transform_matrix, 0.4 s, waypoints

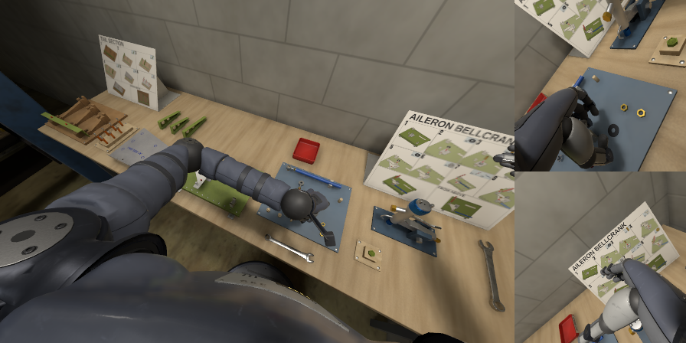R 462 -384 359, 58 69 -43, 63 -72 -29, 96, tips 15 -12 123, 21 106 124, 4 106 125, -13 107 122, -28 104 102. L 374 -98 38, 0 0 -100, -77 64 0, 20, tips 16 -23 106, 17 -72 107, 6 -44 74, -10 -40 66, -21 -39 60. Base. Head 17 56. Camera 119 21 613, 54 16 -83, 29 -96 0
right matrix: 0.511 0.633 0.582 0.462 0.103 -0.717 0.689 -0.384 0.853 -0.293 -0.431 0.359; gripper: 0.096; thumb: 0.015 -0.012 0.123; index: 0.021 0.106 0.124; middle: 0.004 0.106 0.125; ring: -0.013 0.107 0.122; little: -0.028 0.104 0.102
left matrix: -0.637 -0.771 -0.001 0.374 -0.771 0.637 -0.003 -0.098 0.002 -0.001 -1.000 0.038; gripper: 0.020; thumb: 0.016 -0.023 0.106; index: 0.017 -0.072 0.107; middle: 0.006 -0.044 0.074; ring: -0.010 -0.040 0.066; little: -0.021 -0.039 0.060
base: 0.000 0.000 0.000
head: 0.293 0.972

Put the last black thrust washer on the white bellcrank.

right matrix: 0.511 0.633 0.582 0.462 0.103 -0.717 0.690 -0.384 0.853 -0.293 -0.431 0.359
left matrix: -0.637 -0.771 -0.001 0.374 -0.771 0.637 -0.003 -0.097 0.002 -0.001 -1.000 -0.004; thumb: 0.016 -0.022 0.106; middle: 0.007 -0.044 0.074
